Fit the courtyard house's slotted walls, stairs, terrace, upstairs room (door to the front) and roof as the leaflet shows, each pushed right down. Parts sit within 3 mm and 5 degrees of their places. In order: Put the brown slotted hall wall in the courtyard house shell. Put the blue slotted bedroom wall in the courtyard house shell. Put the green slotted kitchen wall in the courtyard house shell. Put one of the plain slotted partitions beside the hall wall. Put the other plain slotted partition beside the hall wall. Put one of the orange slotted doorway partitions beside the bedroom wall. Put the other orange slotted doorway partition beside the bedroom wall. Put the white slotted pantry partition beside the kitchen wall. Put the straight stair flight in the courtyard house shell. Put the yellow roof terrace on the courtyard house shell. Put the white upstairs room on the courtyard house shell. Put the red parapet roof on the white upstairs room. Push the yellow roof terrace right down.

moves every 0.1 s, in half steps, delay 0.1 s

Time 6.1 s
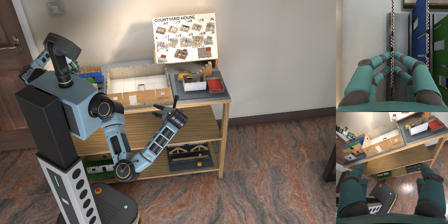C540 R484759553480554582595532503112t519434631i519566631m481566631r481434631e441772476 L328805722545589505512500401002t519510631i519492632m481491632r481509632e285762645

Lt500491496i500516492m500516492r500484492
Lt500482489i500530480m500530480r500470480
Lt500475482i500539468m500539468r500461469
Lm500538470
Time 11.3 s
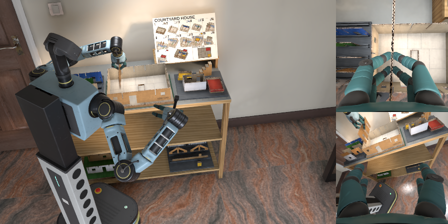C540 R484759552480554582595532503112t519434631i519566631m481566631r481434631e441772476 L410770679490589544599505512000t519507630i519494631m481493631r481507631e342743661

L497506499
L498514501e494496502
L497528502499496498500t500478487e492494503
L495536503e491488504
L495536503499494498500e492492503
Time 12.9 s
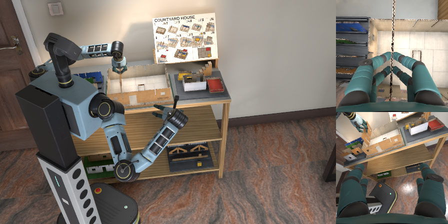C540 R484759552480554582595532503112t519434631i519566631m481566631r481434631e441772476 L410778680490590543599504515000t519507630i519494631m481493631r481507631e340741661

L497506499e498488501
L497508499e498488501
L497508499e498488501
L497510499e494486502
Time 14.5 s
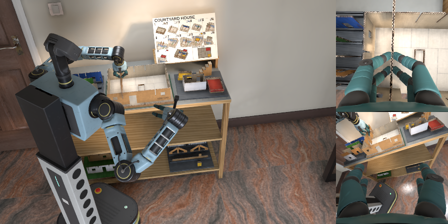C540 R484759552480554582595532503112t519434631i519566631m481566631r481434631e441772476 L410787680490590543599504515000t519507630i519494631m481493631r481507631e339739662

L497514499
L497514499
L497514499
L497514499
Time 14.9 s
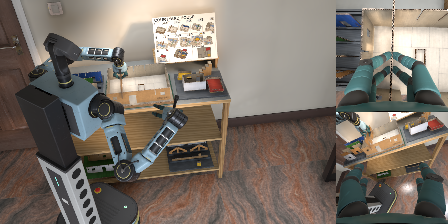C540 R484759552480554582595532503112t519434631i519566631m481566631r481434631e441772476 L410789680490590543599504515000t519507630i519494631m481493631r481507631e339740662

L497512499
L497512499
L497510499
L497510499
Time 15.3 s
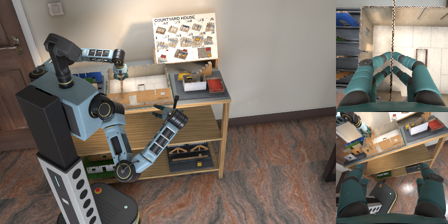C540 R484759552480554582595532503112t519434631i519566631m481566631r481434631e441772476 L410791680490590543599504515000t519507630i519494631m481493631r481507631e339741662

L497508499
L497508499
hold
hold
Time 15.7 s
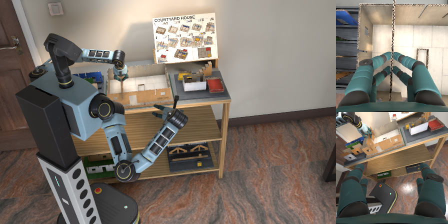C540 R484759552480554582595532503112t519434631i519566631m481566631r481434631e441772476 L410793680490590543599504515000t519507630i519494631m481493631r481507631e339741662

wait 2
L497500499
L497504499
L497506499
L497510499
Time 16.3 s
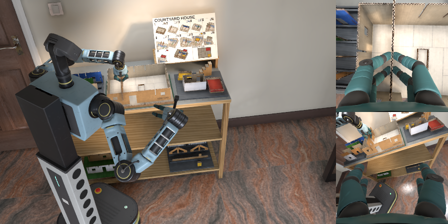C540 R484759552480554582595532503112t519434631i519566631m481566631r481434631e441772476 L410793680490590543599504515000t519507630i519494631m481493631r481507631e339742662

L497512499
L498514497
L498514497
L499514498
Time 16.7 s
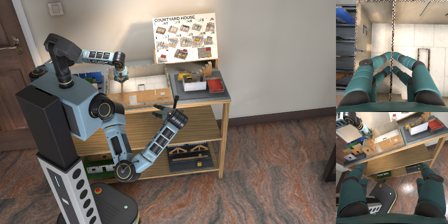C540 R484759552480554582595532503112t519434631i519566631m481566631r481434631e441772476 L410795680490590543599504515000t519507630i519494631m481493631r481507631e339742661

L497514499
L497516499
L497516499
L497514499
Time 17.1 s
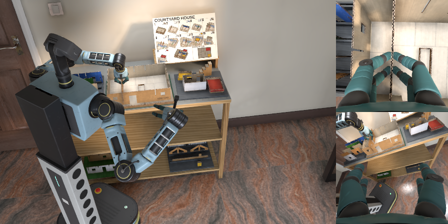C540 R484759552480554582595532503112t519434631i519566631m481566631r481434631e441772476 L410798680490590543599504515000t519507630i519494631m481493631r481507631e339744661

L497514499
L497514499
L497514499
L497514499
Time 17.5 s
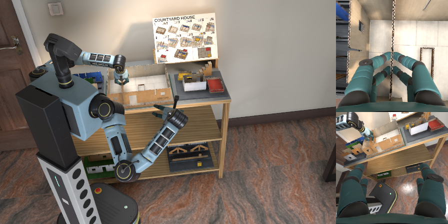C540 R484759552480554582595532503112t519434631i519566631m481566631r481434631e441772476 L410800680490590543599504515000t519507630i519494631m481493631r481507631e339745661

L497514499
L497516499
L497514499
L497512499
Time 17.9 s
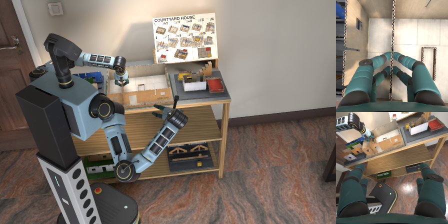C540 R484759552480554582595532503112t519434631i519566631m481566631r481434631e441772476 L410802680490590543599504515000t519507630i519494631m481493631r481506631e339745661

L497500499
hold
hold
hold
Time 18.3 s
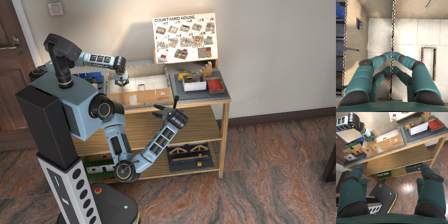C540 R485759552480554582595532503112t519434631i519566631m481566631r481434631e441772476 L410802680490590543599504515000t519507630i519494631m481493631r481506631e339746661

L497500499
hold
Lt500485492i500528481m500530479r500471481
L499498498t500496498i500509496m500510495r500491496
L499496498t500501500i500499500m500499500r500501500
L499492498t500503500i500497500m500497500r500503500
L497486499t500505500i500494500m500494500r500506500
L497472499t500519500i500481499m500481499r500519499
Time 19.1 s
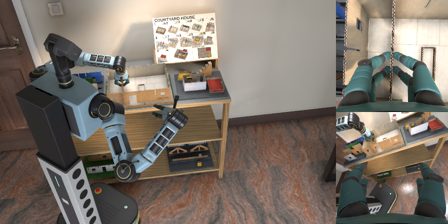C540 R484759552480554582595532503112t519434631i519566631m481566631r481434631e441772476 L410802680490590543599504515003t519510630i519491631m481490631r481510631e339745661

L497454499t500515501r500517500
L497430499i500488500m500488500r500512500
L494412502502502499500m500496500r500504500
L482404505502508499500
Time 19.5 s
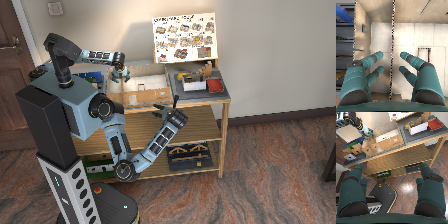C540 R484759552480554582595532503112t519434631i519566631m481566631r481434631e441772476 L410794680490590543599504515035t519525631i519474631m481474631r481526631e339743661

L463408510504518499500
L444434517504530499500
L427464521507540500500
L418488525507546500500
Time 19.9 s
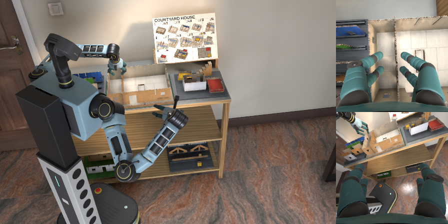C540 R485759552479554582595532503112t519434631i519566631m481566631r481434631e441772476 L404781682496589546600503504035t519526631i519474631m481474631r481526631e332737663

L416500526509548499500
L414506527509548499500
L413506525509548499500
L413508525508548497500
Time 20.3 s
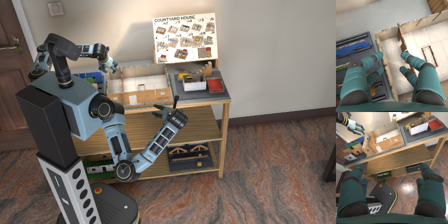C540 R484759552480554582595532503112t519434631i519566631m481566631r481434631e441772476 L392781686510586550597502477036t519526631i519474631m481474631r481526631e313736663

L413508525508548497500
L413508528508548494500
L413506528508548494500
L413506528507548493500
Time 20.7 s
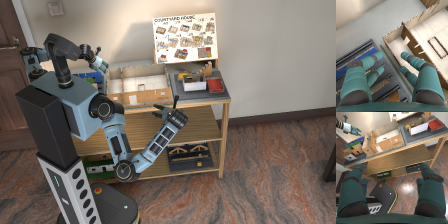C540 R484759552480554582595532503112t519434631i519566631m481566631r481434631e441772476 L378782691525584549588502452036t519526631i519474631m481474631r481526631e291737656

L414506527505548494500
L415508529505550494500
L415506529505550494500
L414506530506548491500
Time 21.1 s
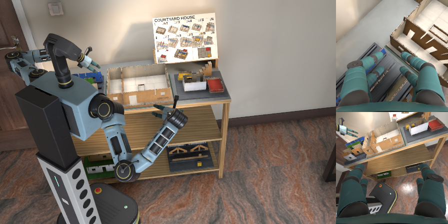C540 R484759552480554582595532503112t519434631i519566631m481566631r481434631e441772476 L364784695542581541569501427036t519526631i519474631m481474631r481526631e271736640

L414506530506548491500
L414506530506548491500
L415506531506548491500
L415506531504548492500
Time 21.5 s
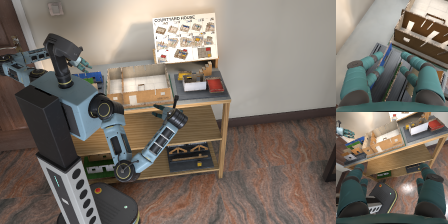C540 R484759552480554582595532503112t519434631i519566631m481566631r481434631e441772476 L352785699554578531550500414036t519526631i519474631m481474631r481526631e266735633

L417506530503548491500
L421506530503548491500
L429504527503546491500
L444504521502536492500
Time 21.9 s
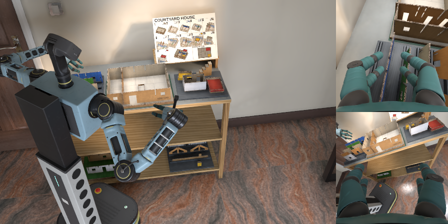C540 R484759552480554582595532503112t519434631i519566631m481566631r481434631e441772476 L339786704564575517526500403036t519526631i519474631m481474631r481526631e264734630

L460502513501526494500
L477500506
hold
hold
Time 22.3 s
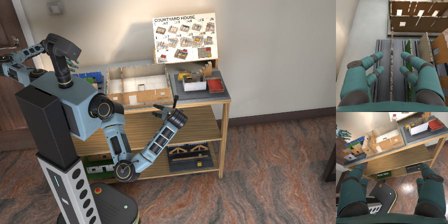C540 R484759553480554582595532503112t519434631i519566631m481566631r481434631e441772476 L332786706568573508512500401036t519526631i519474631m481474631r481526631e265735632

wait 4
L502500499
hold
hold
hold
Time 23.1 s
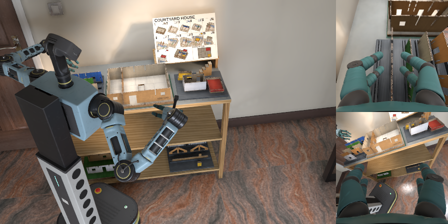C540 R484759553480554582595532503112t519434631i519566631m481566631r481434631e441772476 L332786706568573508512500401036t519526631i519474631m481474631r481526631e266735632

L502512499t500495500i500505500m500505500r500495500
L502530499
L502556499t500495500i500505500m500505500r500495500
L502576499t500495500i500505500m500505500r500495500
L502580499503500501500t500495500i500505500m500505500r500495500
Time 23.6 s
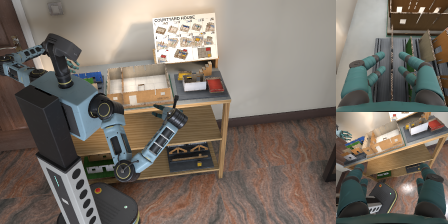C540 R484759552480554582595532503112t519434631i519566631m481566631r481434631e441772476 L333792707568573508512500401025t519520631i519479631m481479631r481521631e267736634

L501574497t500495500i500505500m500505500r500495500
L498560497t500495500i500505500m500505500r500495500
L499544498t500495500i500505500m500505500r500495500
L499526498t500495500i500505500m500505500r500495500
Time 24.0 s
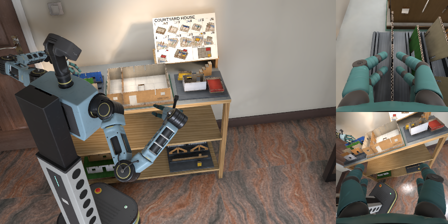C540 R484759553480554582595532503112t519434631i519566631m481566631r481434631e441772476 L333804706568573508512500401013t519514631i519484631m481484631r481515631e268737636

L499512498t500495500i500505500m500505500r500495500
Lt500495500i500505500m500505500r500495500
Lt500495500i500505500m500505500r500495500
Lt500495500i500505500m500505500r500495500
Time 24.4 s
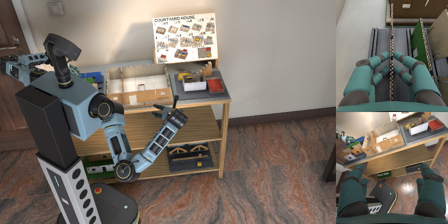C540 R484759553480554582595532503112t519434631i519566631m481566631r481434631e441772476 L333806706568573509512501401003t519509631i519489631m481489631r481510631e268737636

Lt500499499i500502499m500501499r500499499
Lt500490494i500517491m500516492r500484492
Lt500480488i500530480m500530481r500471481
L500498500t500474483i500538471m500537472r500463472
L500488500i500537472
L500476500
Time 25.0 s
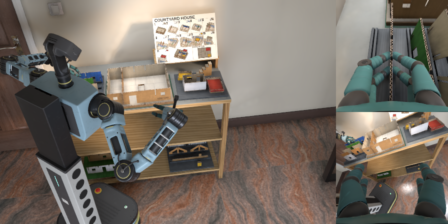C540 R484759553480554582595532503112t519434631i519566631m481566631r481434631e441772476 L333806706568573509512501401000t519506630i519492630m481493630r481506630e268737636

L501464497
L501452497
L499428498
L500404500
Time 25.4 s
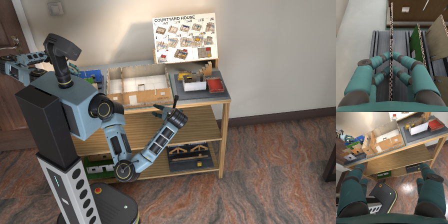C540 R484759553480554582595532503112t519434631i519566631m481566631r481434631e441772476 L333802706568573509512501401000t519506630i519492630m481493630r481506630e267736635

L499382498
Re500500500 L503366498e491498487
L513362498
L531370496
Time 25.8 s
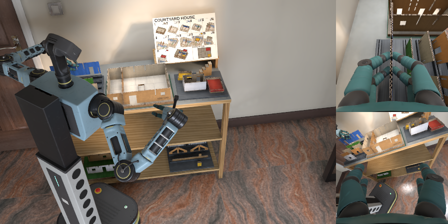C540 R484759553480554582595532503112t519434631i519566631m481566631r481434631e441772476 L333785706568573509512501401000t519506630i519492630m481493630r481506630e265735632

L569408494
L605448491
L630482489
L642496488502500499500
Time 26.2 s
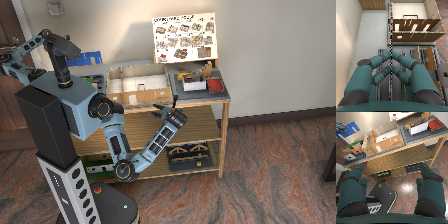C540 R484759552480554582595532503112t519434631i519566631m481566631r481434631e441772476 L342768706567573509512501401000t519505630i519492630m481493630r481506630e267734635

L646504487
L646506487
L646506487503500498500
L645506486
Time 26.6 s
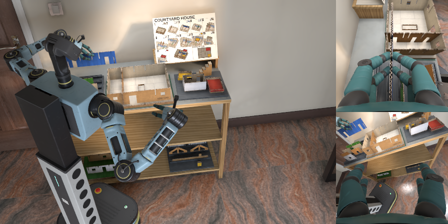C540 R484759553480554582595532503112t519434631i519566631m481566631r481434631e441772476 L365768705567574509512501401000t519505630i519492630m481493630r481506630e275735644

Re500500500 L647506485504500499500e584494559
L647508485e593492558
L646506487e599492553
L646508487t500476485m500536472e608492548
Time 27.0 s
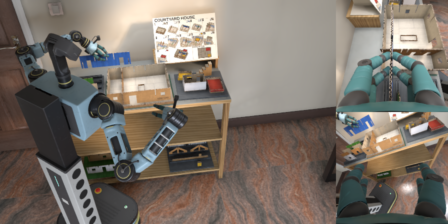C540 R484759553480554582595532503112t519434631i519566631m481566631r481434631e441772476 L388769703567573509512502401000t519505630i519492630m481493630r481506630e288734654

L645506486
L645506486504500499500
L645506486
L645506489
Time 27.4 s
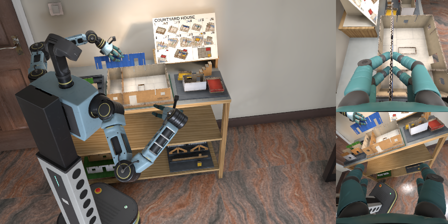C540 R484759553480554582595532503112t519434631i519566631m481566631r481434631e441772475 L412770701567574510511503401000t519506630i519492630m481493630r481506630e306733662

L640508489
L630508489503498498500
L604506490
L575504493
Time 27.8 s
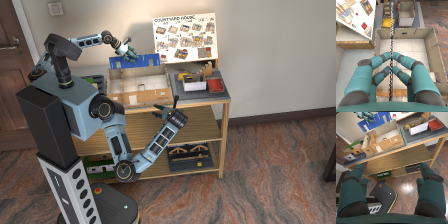C540 R484759552480554582595532503112t519434631i519566631m481566631r481434631e441773475 L435772699567574510511503401000t519506630i519492630m481493630r481506630e327733663

L543502495
hold
hold
hold
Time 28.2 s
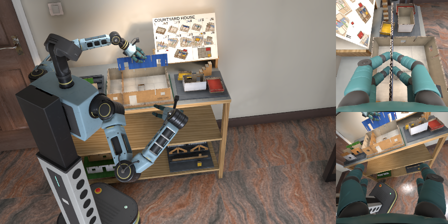C540 R484759552480554582595532503112t519434631i519566631m481566631r481434631e441773475 L445772698567573511512504401000t519506630i519492630m481493630r481506630e337733662

hold
hold
hold
L496498501
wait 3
L494506499
L494514499
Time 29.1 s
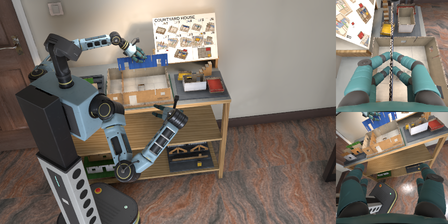C540 R484759552480554582595532503112t519434631i519566631m481566631r481434631e441773476 L445772699567573512512505401000t519506630i519492630m481493630r481506630e337734662

L494528499498498501500
L496536501
L497536499498498501500
L497530499
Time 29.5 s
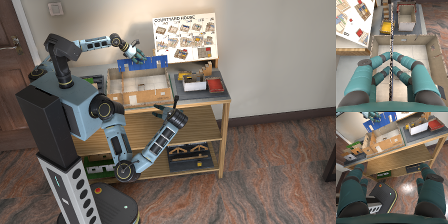C540 R484759552480554582595532503112t519434631i519566631m481566631r481434631e441773476 L444777699567573512513504401000t519506630i519492630m481493630r481506630e337736662

Lt500477486m500536471
hold
L496502498
hold
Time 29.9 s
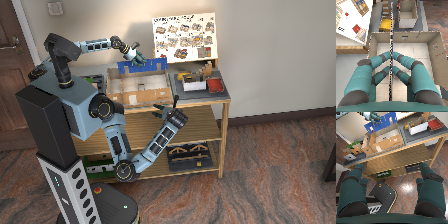C540 R484759552480554582595532503112t519434631i519566631m481566631r481434631e441773476 L444780699567574512513504401000t519506630i519492630m481493630r481506630e337737662

hold
hold
L497498499498500501500
L499498498497500499500
L501500497
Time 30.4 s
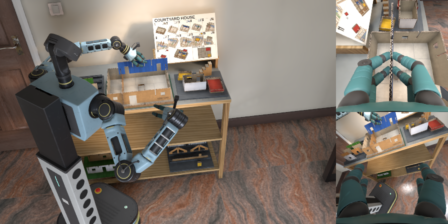C540 R484759552480554582595532503112t519434631i519566631m481566631r481434631e441773476 L444780699567574511513504401000t519506630i519492630m481493630r481506630e337737662

L501504497
L499506498
L497508499
L497508499
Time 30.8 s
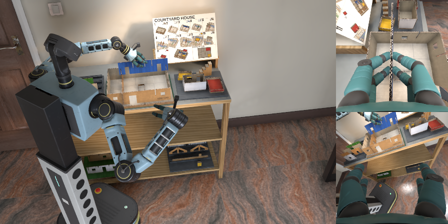C540 R484759552480554582595532503112t519434631i519566631m481566631r481434631e441773476 L445781698567574511513503401000t519506630i519492630m481493630r481506630e337737662

L497508499
L497510499
L497512499
L497512499
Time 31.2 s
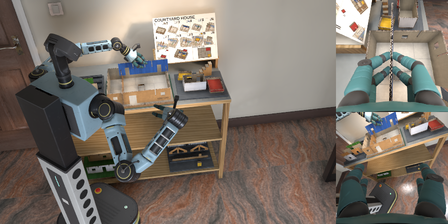C540 R484759552480554582595532503112t519434631i519566631m481566631r481434631e441773476 L445782699567574511513503401000t519506630i519492630m481493630r481506630e337738662

L497512499
L496514498
L498514497
L498514497
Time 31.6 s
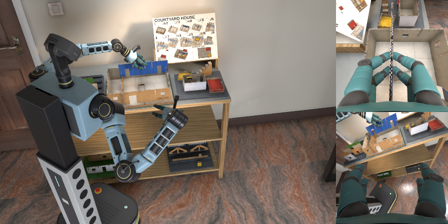C540 R484759552480554582595532503112t519434631i519566631m481566631r481434631e441773476 L445785699567574511513503401000t519506630i519492630m481493630r481506630e338739662

L497514499
L497514499
L497514499
L497514499
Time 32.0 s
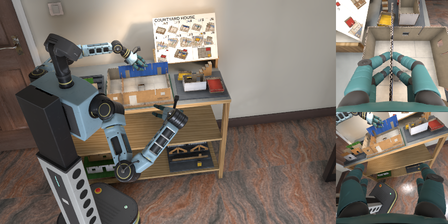C540 R484759552480554582595532503112t519434631i519566631m481566631r481434631e441773476 L445787699567574511513503401000t519506630i519492630m481493630r481506630e338740662

L496514498
L496514498
L497514499
L497516499
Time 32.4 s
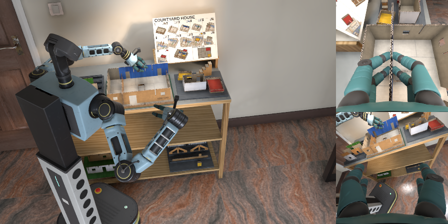C540 R484759552480554582595532503112t519434631i519566631m481566631r481434631e441773476 L445790698567574511513503401000t519506630i519492630m481493630r481506630e338741662

L497514499
L497512499
L497510499
L497508499
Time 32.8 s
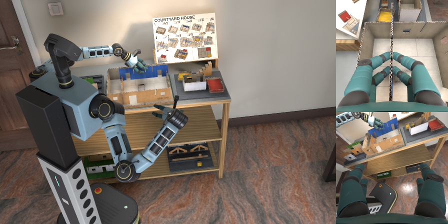C540 R484759552480554582595532503112t519434631i519566631m481566631r481434631e441773476 L445792698567574511513503401000t519506630i519492630m481493630r481506630e338742662

L497508499
L497508499
L497508499
L497506499
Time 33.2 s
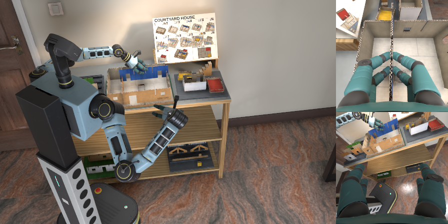C540 R484759552480554582595532503112t519434631i519566631m481566631r481434631e441773476 L445794698567574511513503401000t519506630i519492630m481493630r481506630e338743662

hold
hold
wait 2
L496502498
L496504498
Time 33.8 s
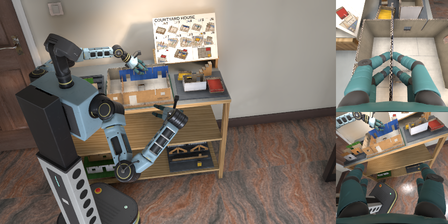C540 R484759552480554582595532503112t519434631i519566631m481566631r481434631e441773476 L445794699567574511513503401000t519506630i519492630m481493630r481506630e339744661

L496508498
L497512499t500478487i500537471m500537470r500465472
L497514499
L497514499
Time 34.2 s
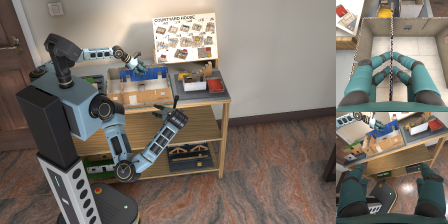C540 R484759552480554582595532503112t519434631i519566631m481566631r481434631e441773476 L445796699567574511513503401000t519506630i519492630m481493630r481506630e338744661

L496512498
L496514498
L497514499
L499516498
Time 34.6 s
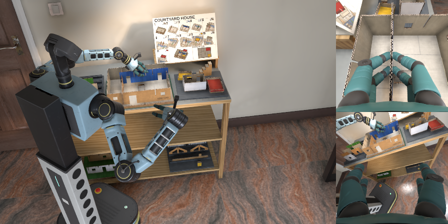C540 R484759552480554582595532503112t519434631i519566631m481566631r481434631e441773476 L445799698567574511513503401000t519506630i519492630m481493630r481506630e339746661

L499514498
L496514498
L496514498
L496514498
